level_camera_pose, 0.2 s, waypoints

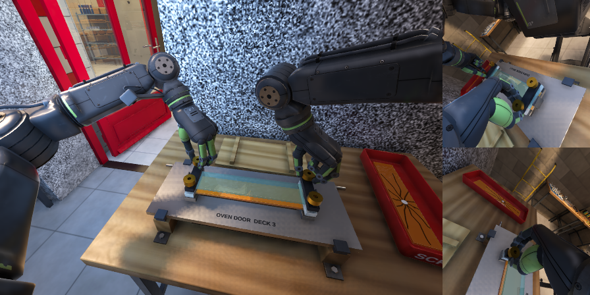R 203 299 299, -1 100 1, 93 1 -36, 19, tips 14 30 124, 23 64 126, 6 63 125, -10 42 56, -22 42 51. L -60 299 350, -1 100 0, -78 0 63, 19, tips 14 -29 124, 24 -63 125, 6 -64 125, -10 -43 56, -22 -42 51. Base. Camera 430, 0 60 80, 100 0 0
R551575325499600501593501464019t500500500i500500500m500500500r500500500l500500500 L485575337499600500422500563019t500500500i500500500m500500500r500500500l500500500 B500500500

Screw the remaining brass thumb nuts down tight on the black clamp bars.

R551574325499600501595501467011t500499500i500501500m500501500l501499501 L485575337499600499420500559005t500501500i500499500m500499500
